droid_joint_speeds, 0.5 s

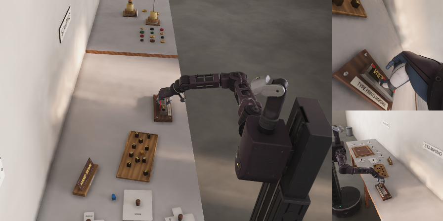R joints 98 90 -110 91 69 -39 -1, 461 -534 858, 6 -35 -94, 99 12 2, 21, tips 13 16 104, 13 62 105, 5 37 57, -9 35 50, -18 33 45. Torso joints 577. Base. Camera 427 1104 1983, 1 -81 -58, -99 -7 9

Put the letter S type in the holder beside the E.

[-0.08, -0.23, 0.12, 0.41, -0.14, -0.09, 0.16, 0.74, 0.000, 0.000, 0.002, 0.000, 0.000, 0.000, 0.000, 0.000, 0.009, 0.002, 0.000, 0.008, 0.000, 0.001, 0.006, 0.000, 0.000, 0.000, 0.000]
